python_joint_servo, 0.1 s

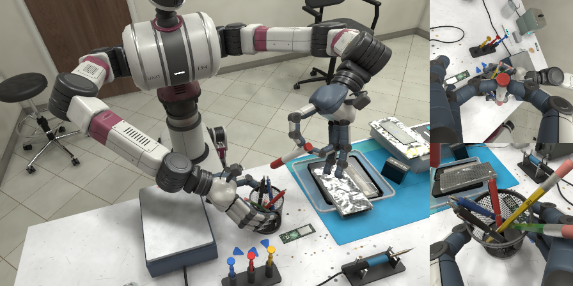R joints 119 12 53 71 14 -20 4, 735 98 73, 32 82 -47, 93 -36 0, 74, tips 0 -48 145, 23 43 147, 0 44 147, -23 44 147. L joints 114 42 97 67 125 62 -86, 753 176 244, 38 -72 -58, -46 -69 55, 11, tips 0 16 129, 23 -78 145, 0 -12 131, -23 -78 145. Torso joints 148. Camera 1143 -87 670, -74 15 -66, 26 96 -8
right.servo_j([2.071, 0.215, 0.922, 1.236, 0.244, -0.343, 0.069])
right.gripper.move(0.074)
right.move_thumb(0.000, -0.048, 0.145)
right.move_index(0.023, 0.043, 0.147)
right.move_middle(0.000, 0.044, 0.147)
right.move_ring(-0.023, 0.044, 0.147)
left.servo_j([1.997, 0.731, 1.697, 1.169, 2.177, 1.091, -1.508])
left.gripper.move(0.011)
left.move_thumb(0.000, 0.016, 0.129)
left.move_index(0.023, -0.078, 0.145)
left.move_middle(0.000, -0.012, 0.131)
left.move_ring(-0.023, -0.078, 0.145)
torso.move(0.148)

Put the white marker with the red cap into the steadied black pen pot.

right.servo_j([2.070, 0.215, 0.922, 1.234, 0.244, -0.344, 0.069])
right.gripper.move(0.059)
right.move_thumb(0.000, -0.042, 0.145)
right.move_index(0.023, 0.040, 0.147)
right.move_middle(0.000, 0.041, 0.147)
right.move_ring(-0.023, 0.041, 0.147)
left.servo_j([1.979, 0.720, 1.731, 1.175, 2.155, 1.041, -1.648])
left.gripper.move(0.000)
left.move_thumb(0.000, 0.009, 0.125)
left.move_middle(0.000, -0.002, 0.126)
